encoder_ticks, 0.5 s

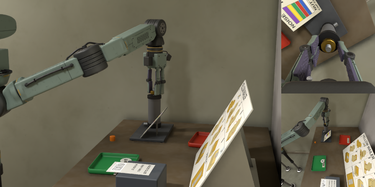R joints -14 113 -88 58 -71 104 14, 665 438 989, 0 0 -100, -87 49 0, 41. Torso joints 578. Base. Camera 1170 -1225 1313, -32 93 -19, 95 32 0
1891,3335,1047,2703,1240,3229,2204,41,578,0,0,2048

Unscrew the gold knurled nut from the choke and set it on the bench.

1888,3367,988,2700,1294,3202,2916,41,578,0,0,2048
